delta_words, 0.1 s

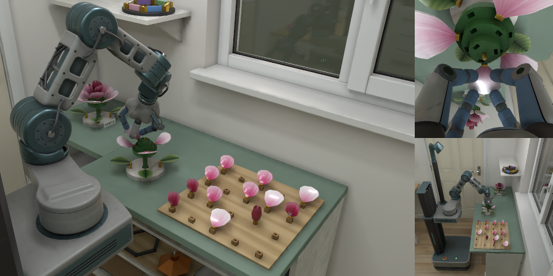R -219 629 1238, -33 86 39, -94 -35 0, 34, tips 0 -26 157, 27 0 157, 0 28 158, -26 0 158. Base. Camera 771, 2 47 88, 100 -4 0

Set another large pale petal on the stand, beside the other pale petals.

R down 4 tipaway 0 close 15t500525487i465500479m500464478r535500479 B500500500
